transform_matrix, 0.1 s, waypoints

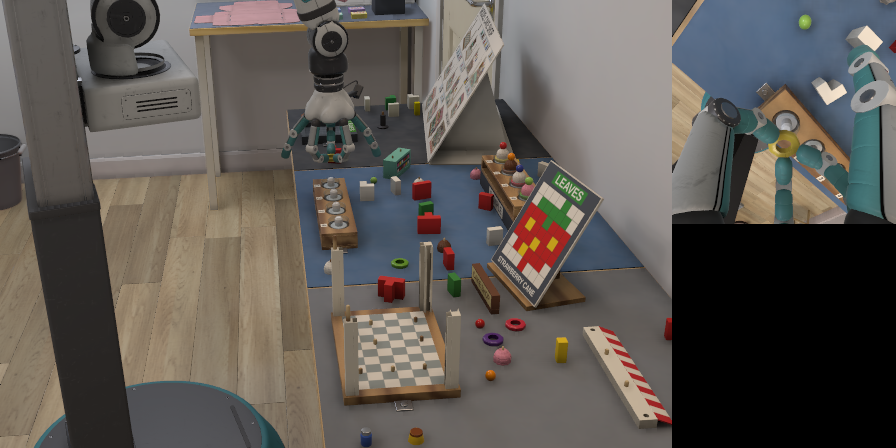R 436 -30 89, 0 1 -100, -34 -94 -1, 26, tips 0 -21 132, 93 -30 143, 12 17 132, -12 17 132, -94 -31 142. Base. Camera -126 -1696 756, 29 86 -42, 94 -33 -3
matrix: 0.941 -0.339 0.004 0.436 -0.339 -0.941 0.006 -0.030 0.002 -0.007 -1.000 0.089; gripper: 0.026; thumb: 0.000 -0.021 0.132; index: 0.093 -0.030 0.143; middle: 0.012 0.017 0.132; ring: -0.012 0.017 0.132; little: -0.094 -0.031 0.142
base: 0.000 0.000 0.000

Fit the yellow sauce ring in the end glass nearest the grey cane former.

matrix: 0.942 -0.334 0.000 0.430 -0.334 -0.942 -0.006 -0.036 0.003 0.006 -1.000 0.088; gripper: 0.011; thumb: 0.000 -0.019 0.131; middle: 0.011 0.015 0.131; ring: -0.011 0.015 0.131; little: -0.094 -0.031 0.143
